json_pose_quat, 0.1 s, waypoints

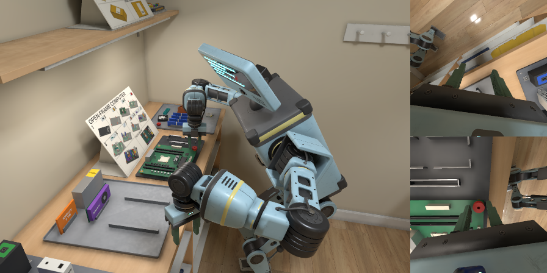R 375 -185 49, 0 0 -100, -99 12 0, 34. L 459 411 113, 1 0 -100, 89 46 1, 58. Base. Camera 492 1002 786, -12 -86 -50, -99 13 2
{"right": {"position": [0.375, -0.185, 0.049], "rotation": [0.000, -0.664, 0.748, 0.000], "gripper": 0.034}, "left": {"position": [0.459, 0.411, 0.113], "rotation": [0.002, 0.519, 0.855, 0.002], "gripper": 0.058}, "base": [0.000, 0.000, 0.000]}

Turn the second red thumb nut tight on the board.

{"right": {"position": [0.375, -0.185, 0.050], "rotation": [0.000, -0.827, 0.562, 0.000]}}
